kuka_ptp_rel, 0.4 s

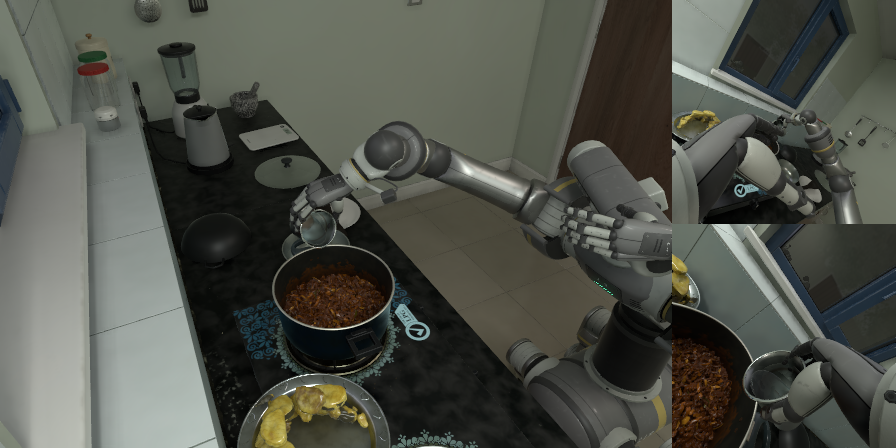R joints 151 43 -81 80 63 -84 34, 821 -272 327, 22 -21 -95, 97 -4 24, 58, tips 13 7 105, 18 79 106, 4 77 105, -11 73 102, -23 75 91. L joints 122 43 -15 134 -88 71 -65, 472 49 451, -14 -97 -20, -98 17 -10, 81, tips 13 10 103, 18 -89 104, 3 -89 105, -11 -90 102, -24 -88 86. Torso joints 100. Camera 1073 434 877, -31 -74 -59, -91 41 -3

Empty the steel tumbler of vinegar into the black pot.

R: PTP_REL {A1 0.68, A2 -1.75, A3 -3.39, A4 3.53, A5 -6.72, A6 -1.58, A7 -3.65}
R: GRIP(43.5)
R: SET_thumb({thumb_x 0.2, thumb_y 2.9, thumb_z -1.9})
R: SET_index({index_x -0.8, index_y -0.9, index_z -1.0})
L: PTP_REL {A1 0.06, A2 -0.03, A3 -0.03, A4 0.01, A5 -0.02, A6 0.02, A7 0.05}
